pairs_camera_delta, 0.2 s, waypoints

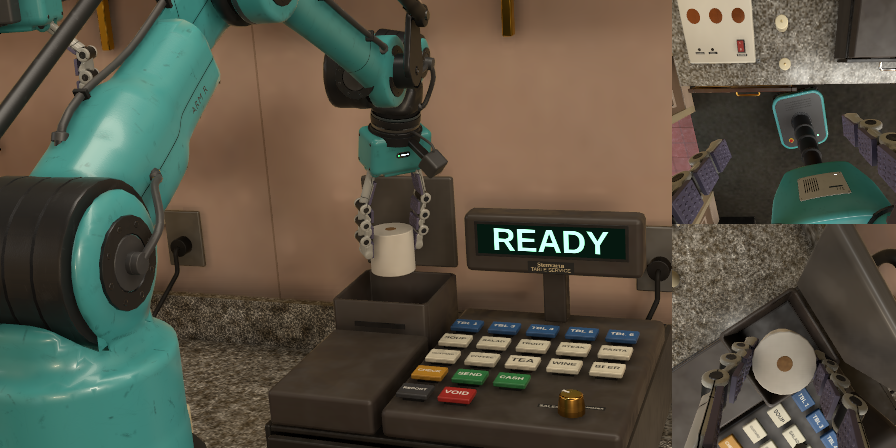R 74 20 1501, -1 87 49, 93 -18 33, 59. L -332 -109 1242, 8 96 27, 98 -2 -21, 116. Camera 701, -8 -96 -27

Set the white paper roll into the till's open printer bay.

R: position x=+3 y=+37 z=+10 grip=-5 | L: position x=+0 y=+0 z=-1 rotation rx=+0.1 ry=+0.0 rz=-0.1
